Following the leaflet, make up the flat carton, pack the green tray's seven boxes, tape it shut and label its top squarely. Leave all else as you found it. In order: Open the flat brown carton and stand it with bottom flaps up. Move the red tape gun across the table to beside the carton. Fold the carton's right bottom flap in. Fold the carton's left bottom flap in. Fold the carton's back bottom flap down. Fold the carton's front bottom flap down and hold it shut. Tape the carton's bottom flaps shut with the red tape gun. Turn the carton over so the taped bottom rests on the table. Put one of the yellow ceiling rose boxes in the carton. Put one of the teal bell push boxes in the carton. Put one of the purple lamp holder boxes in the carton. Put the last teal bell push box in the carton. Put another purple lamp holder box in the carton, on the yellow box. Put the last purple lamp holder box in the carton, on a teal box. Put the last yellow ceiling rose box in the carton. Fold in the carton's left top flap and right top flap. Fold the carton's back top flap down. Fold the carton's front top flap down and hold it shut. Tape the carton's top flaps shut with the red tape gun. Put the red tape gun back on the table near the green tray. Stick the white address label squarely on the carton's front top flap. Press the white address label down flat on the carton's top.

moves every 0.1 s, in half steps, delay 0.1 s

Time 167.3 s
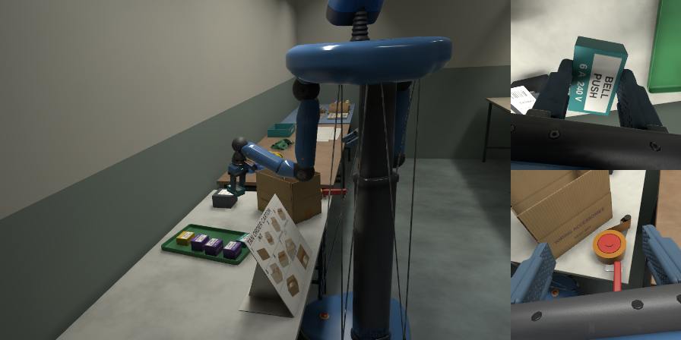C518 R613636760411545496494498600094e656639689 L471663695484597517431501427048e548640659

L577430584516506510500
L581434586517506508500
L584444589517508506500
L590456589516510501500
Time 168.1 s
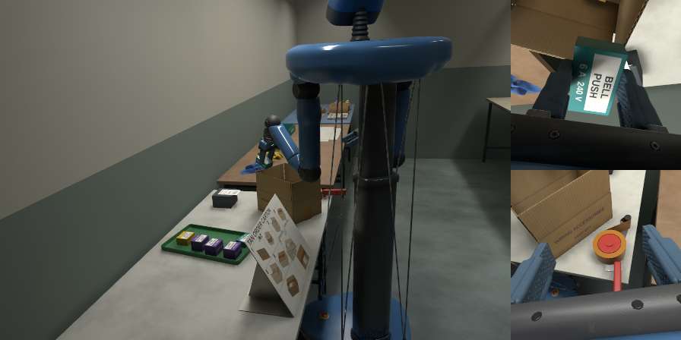C518 R613636760411545496494498600094e656639689 L510646732483592536423510437048e552640656

L594512573504510493500
L584514563504508493500
L551508539503506494500
L517502514
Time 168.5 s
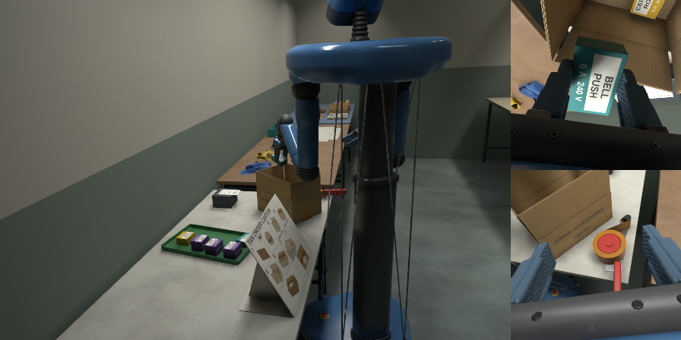C518 R613636760411545496494498600094e656639689 L526648745488592538420514441048e551640659

hold
hold
hold
hold
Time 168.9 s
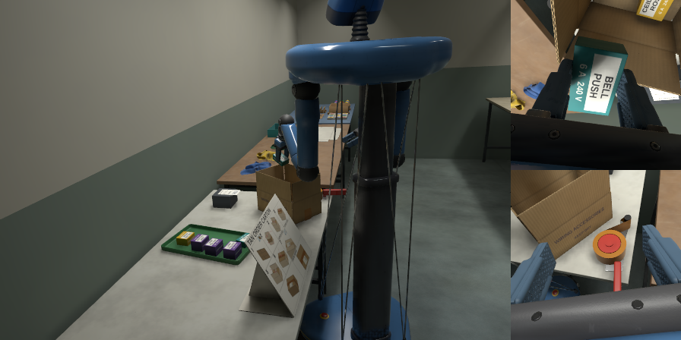C518 R613636760411545496494498600094e656639689 L526648745489592539420515442048e551640659

L501506501494500497500
L501512501487500496500
L500514500489500497500
L500516500
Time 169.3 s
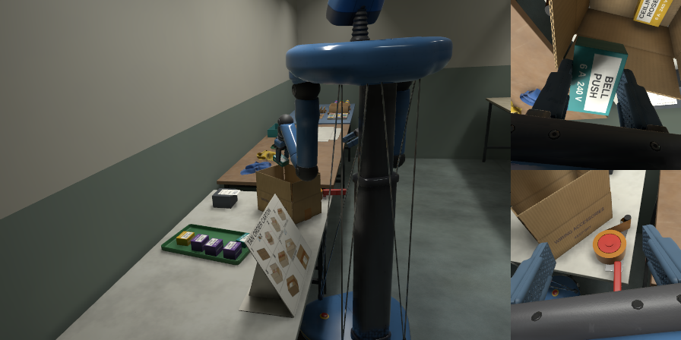C518 R613636760411545496494498600094e656639689 L527650745491594533420513441048e550639662

L501522499493500499500
L501534499487500496500
L501562499476500493500
L500592500465500490500
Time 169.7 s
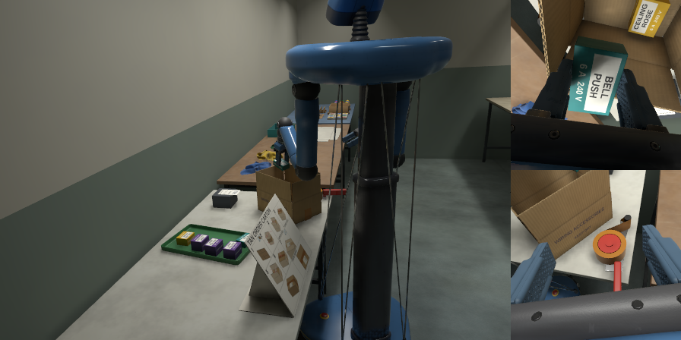C518 R613636760411545496494498600094e656639689 L527659745494597522421509440048e549639664

L499610501463500489500
L499618501469500492500
L501620499482500496500
L501616499
